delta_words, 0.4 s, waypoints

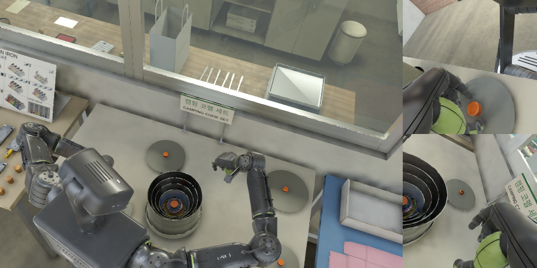R 194 1189 735, 0 100 0, -67 0 74, 36, tips 15 11 124, 15 82 125, 6 43 74, -10 40 66, -21 39 59. L -231 1416 674, 0 100 -1, -53 0 85, 24, tips 15 -20 124, 15 -74 126, 6 -43 74, -10 -40 66, -21 -39 60. Base. Camera 1441, 7 78 62, 100 -9 0

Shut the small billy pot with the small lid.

R right 0 open 1t500501500i500500500m500500499r500500500l500500500 L right 1 down 1 tipaway 0 close 12t500488500i500513500m500500500r500500499l501500500 B500500500
